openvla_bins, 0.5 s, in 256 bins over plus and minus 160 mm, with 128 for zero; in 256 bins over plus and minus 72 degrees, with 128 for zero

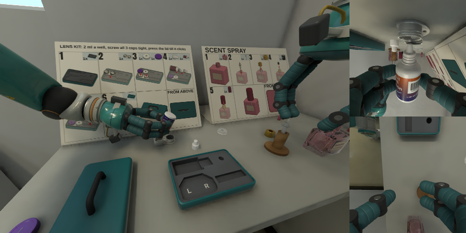R 228 -2 200, 0 90 43, -30 -41 86, 32, tips 0 -25 145, 12 24 147, -12 24 147. L -28 17 310, 96 20 22, -11 -43 89, 26, tips 0 22 145, 12 -21 146, -12 -21 146. Base. Head -14 26. Camera 216, 0 -90 -44

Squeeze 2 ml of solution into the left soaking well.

128 128 128 128 128 128 65 128 128 128 128 128 128 128 128 128 128 128 128 128 128 128 23 128 128 128 128 128 128 128 128 128 128 128 128 128 128
